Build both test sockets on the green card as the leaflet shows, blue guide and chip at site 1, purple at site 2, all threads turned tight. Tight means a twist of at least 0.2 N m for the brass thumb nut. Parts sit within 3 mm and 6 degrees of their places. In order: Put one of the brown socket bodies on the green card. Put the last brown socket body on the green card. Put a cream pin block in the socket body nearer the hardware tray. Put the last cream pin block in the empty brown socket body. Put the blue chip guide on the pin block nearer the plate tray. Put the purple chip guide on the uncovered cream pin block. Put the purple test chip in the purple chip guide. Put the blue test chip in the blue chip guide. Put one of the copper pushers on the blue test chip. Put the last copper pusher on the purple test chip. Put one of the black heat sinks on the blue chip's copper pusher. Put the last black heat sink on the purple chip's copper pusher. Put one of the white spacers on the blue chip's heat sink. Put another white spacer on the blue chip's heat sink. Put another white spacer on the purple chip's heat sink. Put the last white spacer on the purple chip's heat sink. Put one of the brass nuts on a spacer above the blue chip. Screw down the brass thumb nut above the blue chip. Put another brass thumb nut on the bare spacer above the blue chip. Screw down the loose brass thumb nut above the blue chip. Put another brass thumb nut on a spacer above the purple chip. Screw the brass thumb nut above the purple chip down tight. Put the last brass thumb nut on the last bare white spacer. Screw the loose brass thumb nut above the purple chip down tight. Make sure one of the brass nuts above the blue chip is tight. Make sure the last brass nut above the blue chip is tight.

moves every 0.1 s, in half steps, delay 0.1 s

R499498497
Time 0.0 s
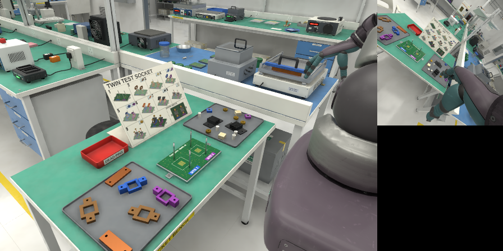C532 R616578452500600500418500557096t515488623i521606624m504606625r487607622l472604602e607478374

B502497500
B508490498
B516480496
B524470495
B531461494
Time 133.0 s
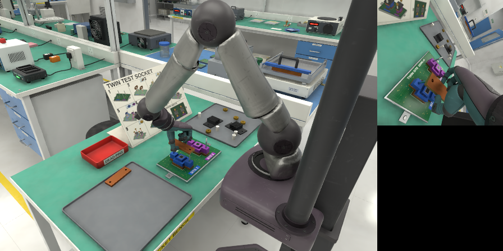C532 R496647445523596483560500580019t517523607i518570608m506545563r490543556l478541551e515527399

R502510501
R502510501
R504510501
R504510499
R504508499
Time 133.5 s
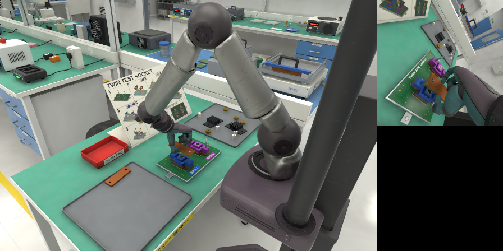C532 R496650445523596483560500580019t517523607i518570608m506545563r490543556l478541551e513528400

R504506499
hold
R502502501
R502498501
R504500501
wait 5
R504500501500502500500
R503498503499504502500
R503500503
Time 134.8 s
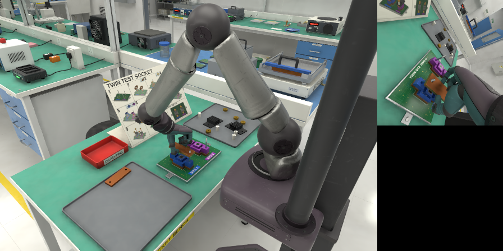C532 R496651445523596483560500580019t517523607i518570607m506545563r490543556l478541551e512529400

R503502503
R504504501499502502500
hold
R506502502
hold
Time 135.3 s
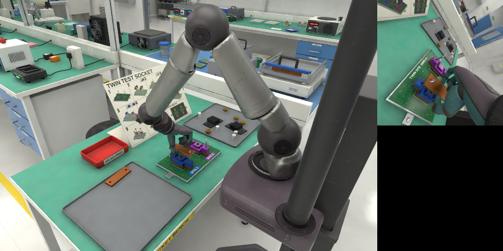C532 R496652445522596482562500579019t517523607i518569607m506545563r490543556l478541551e512529400

R504500501
hold
R502500501
R500500500
hold
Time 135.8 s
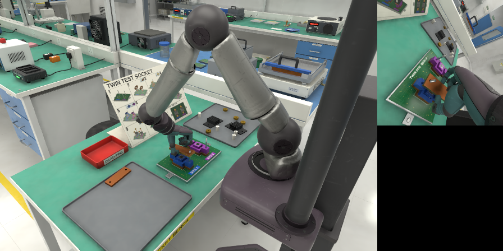C532 R496652445522596482562501579019t517523607i518569607m506545563r490543556l478541551e511529400

hold
R502500501
hold
R504500501
hold
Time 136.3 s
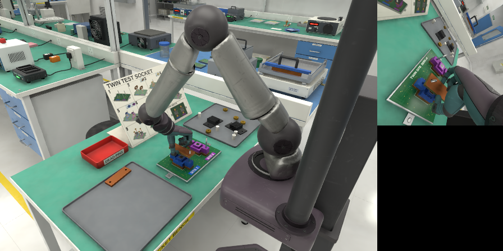C532 R496652445522596482562501578019t517523607i518569608m506545563r490543556l478541551e511529400

hold
R504506501
R504516499501500503500
R504526499
R504530499503500503500
R504528501
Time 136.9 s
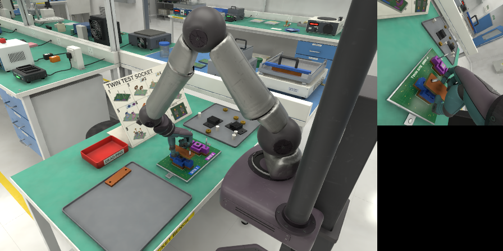C532 R496655445521596482562501579019t517523607i518569608m506545563r490543556l478541551e510530400

R502522501501502503500
R502512501
hold
R502500501
hold
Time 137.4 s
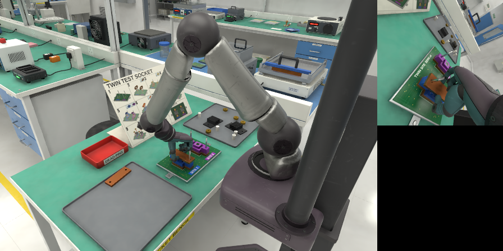C532 R496659445520596483563501578019t517523607i518569608m506545563r490543556l478541551e507533400

hold
R502500501t500508497i501492497
Rt501500500i500499500
Rt500498500i500502500
Rt500495500i500504500
Rt497491503i498511503m500499503r500499502l500499501
Rt499486512i498519516m500499507r500499504l501497503
Rt499486516i499512515m500498507l501498505
Rt500491512i500504509m500499507r500499506
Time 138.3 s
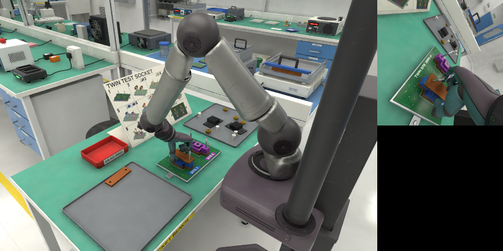C532 R496659445520597483563501578034t515514612i516582615m506544566r490542558l478540552e507533401

Ri500501502m500500505r500499505
Rt500500501i499502501r500499505l500501503
R504484501m500501502r500500502
R504460501r500500502l500500502
R502428501500494500500t500499500
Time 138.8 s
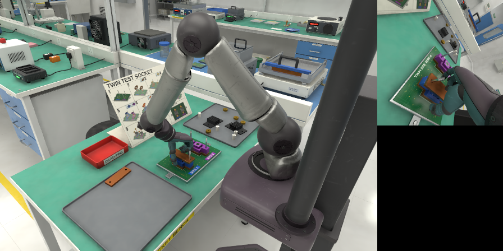C532 R496659445520597483563501578046t515505624i515589624m506543574r490540565l478540558e507533400

R499404497500484500500l500500501
R478404490500464500500l501500501
R447426477500442500500
R415458466499424497500
R394486458499416497500
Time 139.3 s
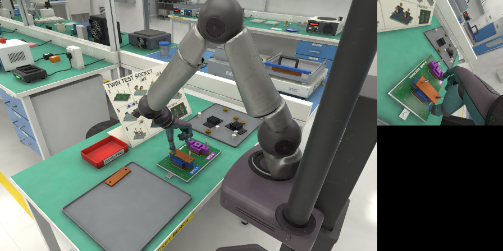C532 R493643444522597486549501587047t515504624i515589624m506544574r490540566l479539559e519523397

R388506456501414496500
R387520454501412498500
R391534455501412498500
R395546456501412498500
R400556458501412498500e457532485
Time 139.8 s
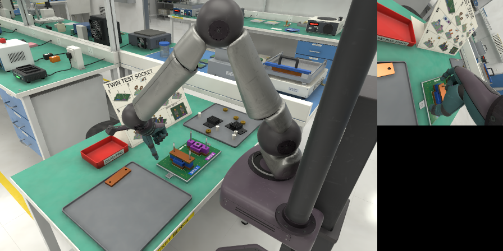C532 R469644435529596504484500599047t515504624i515589624m506544574r490540566l479539559e515526390

R404562460502412501500
R408564461502414501500
R415562464502418501500
R427556468500428500500
R441546475500442500500
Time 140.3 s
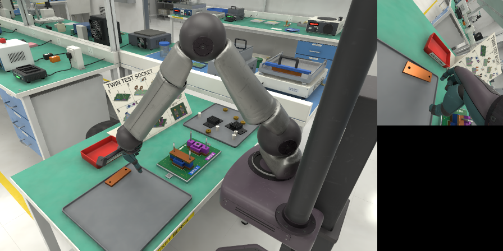C532 R450655428523595520435500576047t515504624i515589624m506544574r490540566l479539559e508532387

R460532482499460502500
R480516491499478502500
hold
hold
hold
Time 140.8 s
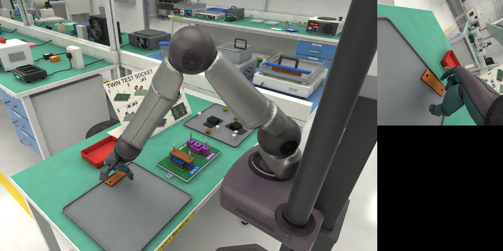C532 R441662425517595526416500554047t515504624i515589624m506544574r490540566l479539559e503537384

R499508497
R496516494
R496520494
R499516497
R508508496
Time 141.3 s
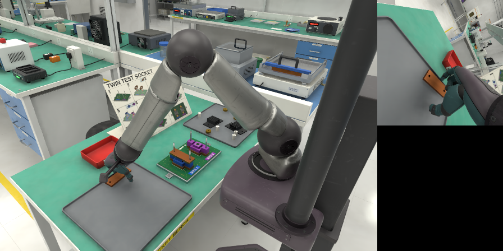C532 R441664424517595526416500554047t515504624i515589624m506544574r490540566l479539559e502539383

R517506493
R526504486
R534504482i501498500
R537502479i501497500
R537502479e512492485
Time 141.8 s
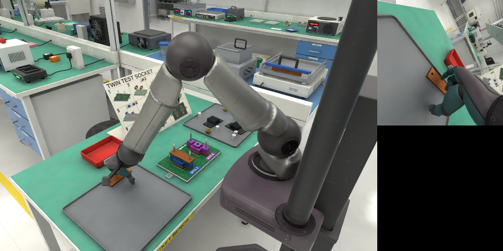C532 R443665422516595526416499554048t515504624i514592624m506544574r490540566l479539559e502539380

R535502480i501496501
R529500485t499500500
R518490491i501495501
R504482501
R486480516
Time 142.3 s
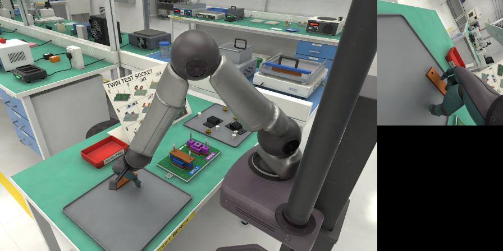C532 R449665419516595526416499554048t515504624i515590624m506544574r490540566l479539559e505537377

R473484529
R476492525i500501500
R486496514i500502500
hold
Rt501500500
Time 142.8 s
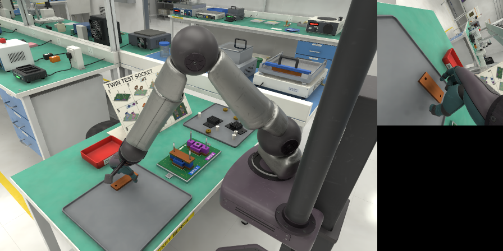C532 R445662422517595526416500554047t514504624i515588625m506544574r490540566l479539559e504537381

R502498501
hold
R502502501500502500500t501505495i500492488
R499508502500504500500t501510487i501489483
R497514501500508500500t500511485i500492487
R497518501500510500500t499506497i500498501m500500499r500500499
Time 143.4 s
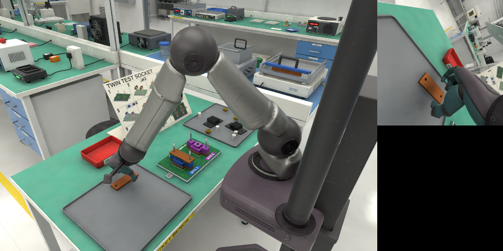C532 R445663423517595526417500556031t516514613i516577610m506544574r490540566l479539559e503538381

R497520501500512500500t500500496i500500498m500500501
R499520502500512500500t501505495i501495495m500500499
R499522502500510500500t501513491i502488491m500500497r500500497l500500498
R500522500t499500499i500500499m500499500r500499500l500499500
R502520501t499495500i499506501m500500501r500500501
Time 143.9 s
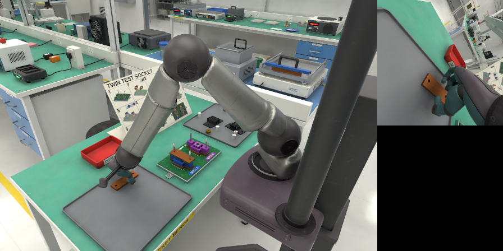C532 R444668423519595524421500562018t516524606i517570605m506544572r490540564l479539558e500541381

R503520499i499508502m500500502
R502516501l500500501
hold
hold
Rt501500500i500501501
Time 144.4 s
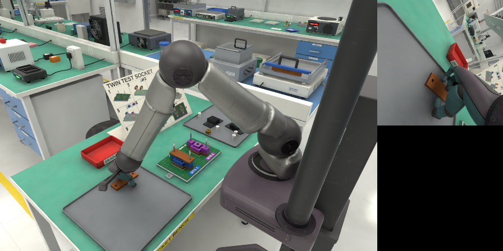C532 R444670423519595524422500562029t515516607i516577607m506544574r490540566l479539560e498544380

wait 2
Rt502512499i501489501
Rt502512500
R504504499500500500500i501489501
Rt500498499i500501500
Rt500504497i501495497m500500498r500500497l500501498
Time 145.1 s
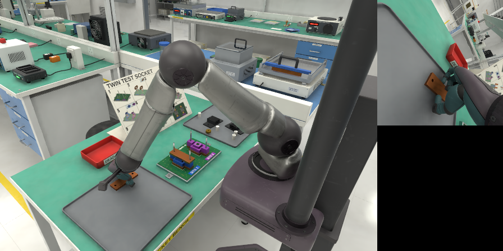C532 R443670423519595524422500562018t516524607i517570608m506544574r490540566l479539560e498544380

Rt501510496i502489495m500500497l501500497
Rt501512496i502488495m500500497r500500497l501501497
Rt502514496i503485495m500500497r500500497l501501497
Rt502514496m500500497r500500497
Ri502485495m500500497r500500497l500500498
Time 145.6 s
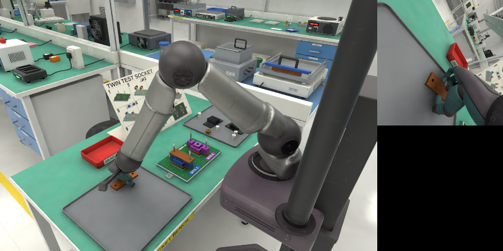C532 R444671423519595524422500562018t517524606i518570606m506544570r490540562l479540556e498544380

Rm500500497r500500497l500500498
hold
R504502499t502515495m500500497r500501497l500501498
R504488499
R504472499m500500497l500501498
R506444502500506500500
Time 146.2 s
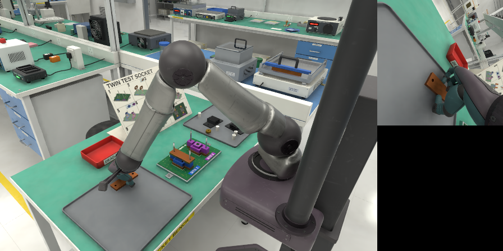C532 R444670423519595524422500562018t517524606i517570607m506544565r490541558l478541552e498543380

R508418507500516500500m500501498r499501499l500501499
R529406519500532500500
R552406533500548500500
R576416548500558500500t500515494r500501499
R588424557499564502500
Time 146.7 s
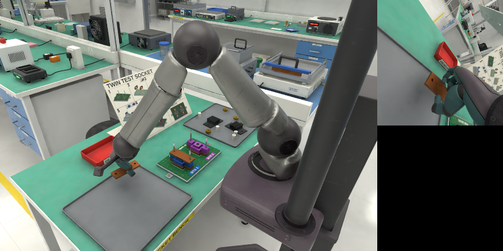C532 R447656425522595521431500573019t518523607i517570607m506545563r490542556l478542551e507534385

R595432561498564499500
R599438563498566499500
R604450566500566500500
R608464568500566500500e534478531
R611482571500564500500
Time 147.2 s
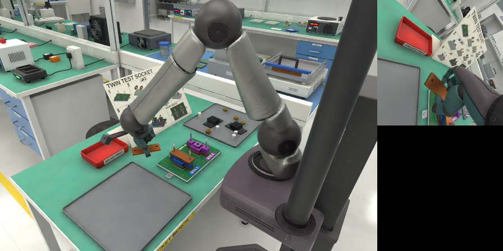C532 R468642438529596507475500597019t517523607i517570607m506545563r490543556l478542551e519524392

R611496571500564500500
R612506574500564500500
R613510572500566500500
R613510572500566500500
R613510570500564500500
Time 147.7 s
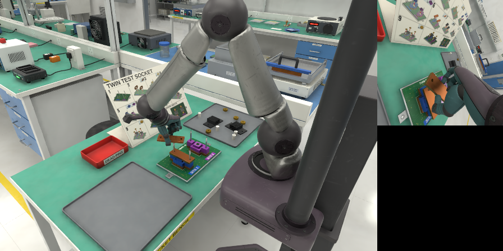C532 R488642451529596495516500599019t517523607i517570607m506545563r490543556l478542551e520523397

R606508565500560500500
R598508560502554501500
R580506550502544501500
R563506539500534500500
R538502524500522500500
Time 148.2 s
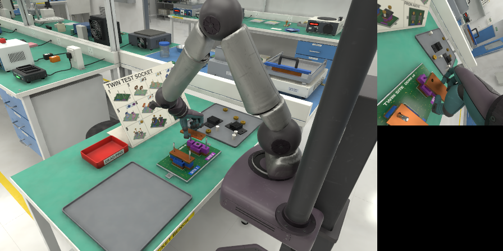C532 R509644463524596484554500584019t517523607i517570607m506545563r490543556l478542551e519524405

hold
R508498503
hold
hold
R502500501500498500500
R502504501500494500500
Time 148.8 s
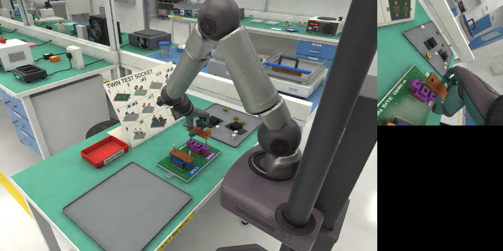C532 R513645466522596482562500578019t517523607i517570607m506545563r490543556l478542551e519525407

R501506503499494502500
R502508501
R502510501
R502510501
R502510501
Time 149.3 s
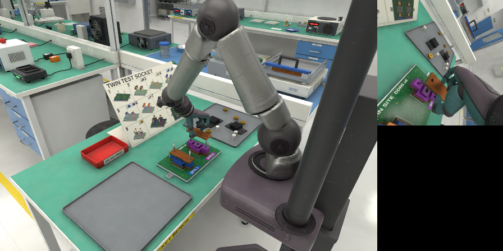C532 R513646466522596482560501580019t517523607i517570607m506545563r490543556l478542551e518525408

R502510501
R502510501
R502510501
R502510501
R502510501
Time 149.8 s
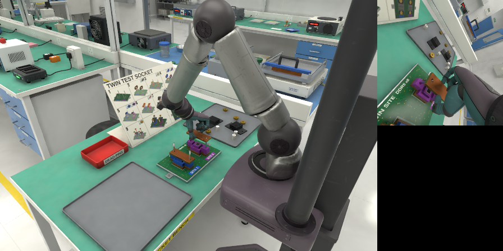C532 R513649466522596482560501580019t517523607i517570607m506545563r490543556l478542551e516527408

R503508499
R504506499
hold
R502500501
hold
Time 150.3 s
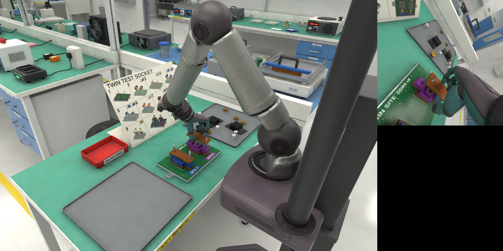C532 R513651466522596482560501580019t517523607i517570607m506545563r490543556l478542551e515528409

R500498500
R500500500
hold
R503500499
hold
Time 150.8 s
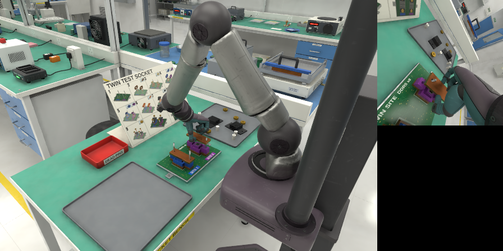C532 R513652466522596482560501580019t517523607i517570607m506545563r490543556l478542551e514528409

hold
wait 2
R502508501
R502518501
R502528501
R502532501e478520514
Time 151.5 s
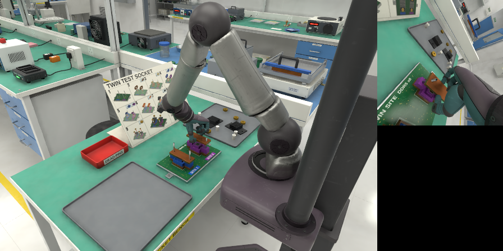C532 R513654466522596482560501580019t517523607i517570607m506545563r490543556l478542551e512530410

R502530501e480518514
R502524501e483516511
Re490510505
hold
hold
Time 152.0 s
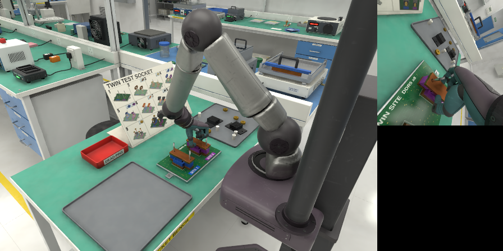C532 R513659466522596482560501580019t517523607i517570607m506545563r490543556l478542551e509533411

hold
R503500499t499508497i501492497
Rt499500500i500499500
Rt500498500i500502500
Rt500495500i500504500
Rt498494501i499506500m500499503r500499502l500499501
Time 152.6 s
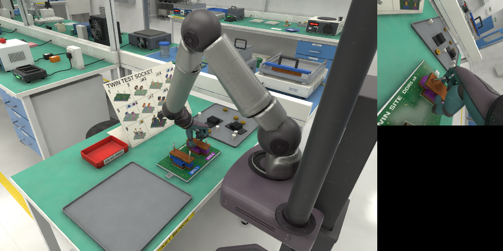C532 R513659466522596482560501580021t517522607i517571607m506545563r490543556l478542551e509533411

Rt499495500i499505500m500499507r500497503l501498505
Rt500498499m500498507r500498506l500499503
Rt501500499i500501500m500500506r500499504l501499506
R504486501m500500505r500500503
R504462501r500500502l501499504
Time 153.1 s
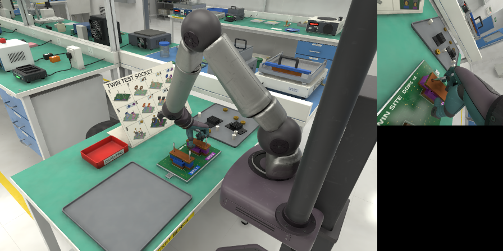C532 R513659466522596482560501580028t516517607i516577607m506543571r490540561l478540556e509533411

R504432501r500500502
R502410501m500500501r500500502
R502400501r500500502
R503404499r500500502
R503424499
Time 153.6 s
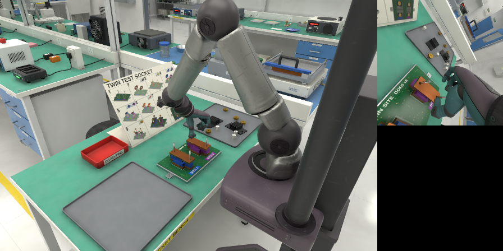C532 R513642466522596482560501580028t516517607i516577607m506543574r490540565l479539559e521523407

R503454499
R502480501
hold
hold
hold
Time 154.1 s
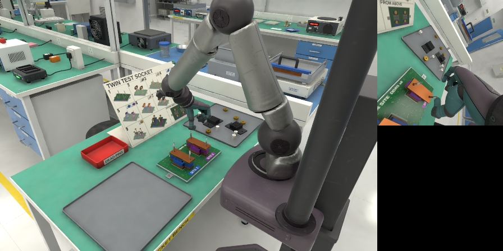C532 R513637466522596482560501580028t516517607i516577607m506543574r490540566l479539559e525521405

hold
Rt500499504i500503506m500500505r500500501
Rt503491512i500512514m499503520r500498512l501498505
Rt500482516i502522516m498524542r498512541l501500526
Rt497475512i504524509m498555544r496539554l497523546
Rt498481505i505515503m499553529r497565541l490557540
Rt499489500m500538509r500549517l492559518
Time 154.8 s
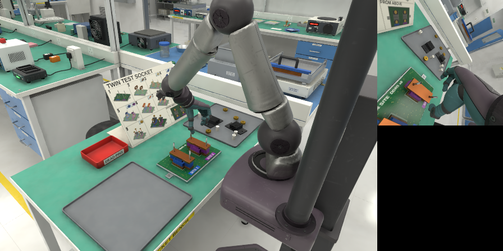C532 R513637466522596482560501580068t517499623i518600624m504565617r488550607l480540587e525521405

Rt500496499m500517500r501525500l496542496
Rr501512497l501514495
Rl501508496
Rr500506499
hold
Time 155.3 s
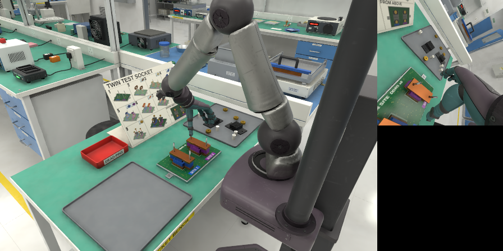C532 R513637466522596482560501580096t515488623i521605624m504606625r488605622l472602604e525521405

hold
R520492516503502503500t500508501i500494501m500495500r500495500l500497502
R539486535504504506500t500516501i500485501m500488500r500488500l500491505
R562488558507508509500t500515501i500486501m500488500r500488500
R578498574509510510500t500510500i500489500m500488500r500488500l500491504
